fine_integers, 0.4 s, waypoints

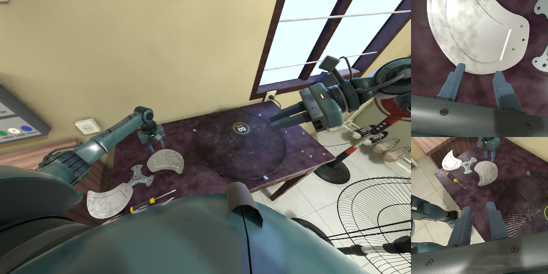R 418 -114 1139, -1 77 -64, 100 1 0, 24. L 486 349 813, -7 -5 -100, -63 78 0, 44. Base. Head 11 49. Camera 106 16 1394, 65 13 -75, 20 -98 0
41827,-11440,113852,-16870,-17035,-7968,2380,48598,34890,81261,10257,-28854,368,4403,0,0,0,2005,8496

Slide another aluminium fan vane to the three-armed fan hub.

41815,-11467,113836,-16871,-17033,-7967,2380,48454,35069,77104,10059,-28923,366,4403,-2,7,3,2012,8468
